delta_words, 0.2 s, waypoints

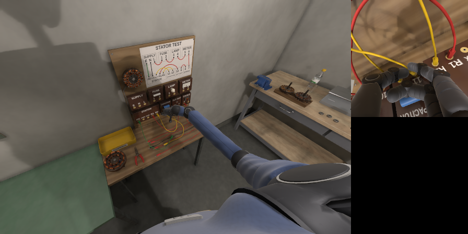R -86 807 834, -35 71 62, -93 -36 -11, 0, tips 0 -13 168, 15 4 172, -15 -25 120. Base. Head -20 45. Camera 931, 0 72 70, 100 0 0

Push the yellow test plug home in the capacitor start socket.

R right 0t500510494i500483490m500500500 B500500500
